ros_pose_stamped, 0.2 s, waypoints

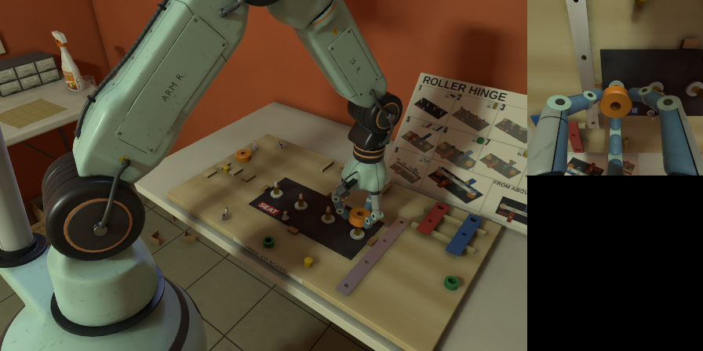R 433 -187 87, -1 -1 -100, 53 85 -1, 42, tips 0 -28 146, 25 14 146, -25 15 146. Base. Camera -188 -453 650, 62 54 -57, 64 -77 -4
pose: {position: {x: 0.4328, y: -0.1875, z: 0.0874}, orientation: {x: -0.274, y: -0.962, z: 0.006, w: 0.001}}
gripper: {position: 0.0415}
thumb: {thumb_x: 0.0000, thumb_y: -0.0283, thumb_z: 0.1462}
index: {index_x: 0.0254, index_y: 0.0144, index_z: 0.1462}
middle: {middle_x: -0.0248, middle_y: 0.0147, middle_z: 0.1463}
base: {forward: 0.0000, left: 0.0000, turn_left: 0.000}

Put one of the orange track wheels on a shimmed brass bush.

pose: {position: {x: 0.4354, y: -0.1843, z: 0.0754}, orientation: {x: -0.274, y: -0.962, z: 0.003, w: -0.001}}
gripper: {position: 0.0268}
thumb: {thumb_x: 0.0000, thumb_y: -0.0162, thumb_z: 0.1416}
index: {index_x: 0.0092, index_y: 0.0052, index_z: 0.1395}
middle: {middle_x: -0.0089, middle_y: 0.0052, middle_z: 0.1397}
base: {forward: -0.0002, left: 0.0001, turn_left: 0.000}
